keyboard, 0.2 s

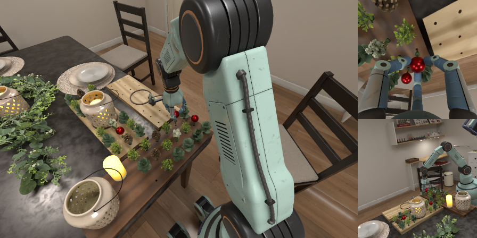R -18 563 511, 7 100 2, 12 -3 99, 33, tips 0 -24 146, 21 12 146, -22 13 146. Base. Head -42 50. Camera 676, 0 76 64, 100 0 0

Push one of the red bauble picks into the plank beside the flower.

> a12 r22 w14 q6 x15
